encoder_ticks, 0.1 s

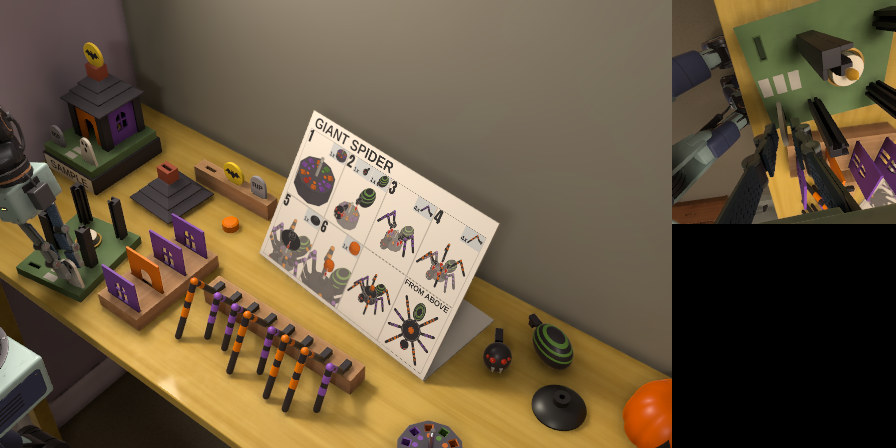R joints -50 21 -17 136 -20 35 137, 309 95 69, 3 -34 -94, 100 8 0, 20. Torso joints 337. Base. Camera -306 -869 1131, 61 40 -68, 55 -84 0
1475,2286,1856,3594,1824,2450,3602,20,337,0,0,2048

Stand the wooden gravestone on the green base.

1475,2271,1855,3594,1824,2463,3598,20,337,0,0,2048
